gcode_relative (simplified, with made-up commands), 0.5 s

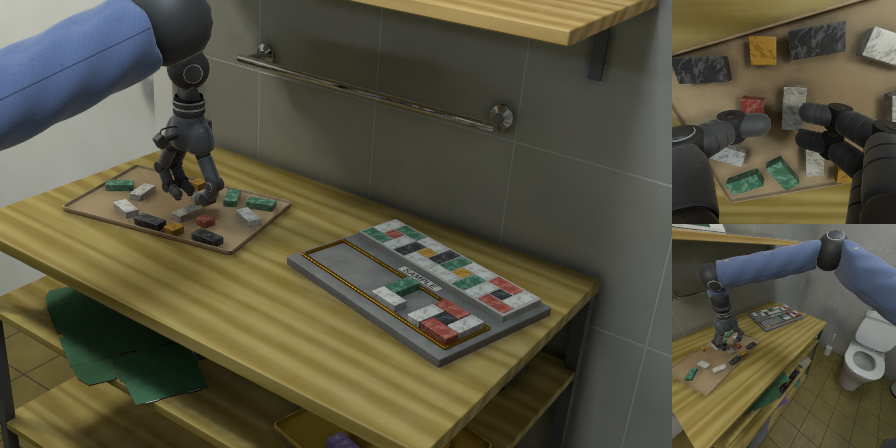R 887 -50 46, 0 0 -100, 1 100 0, 26, tips 0 -25 159, 15 23 161, -15 23 160. Base. Camera -149 -1284 793, 69 57 -44, 66 -75 5

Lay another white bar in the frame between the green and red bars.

G91 G1 X-0.8 Y8.8 Z-6.7 A0.1 B0.4 C0.4 S25.9
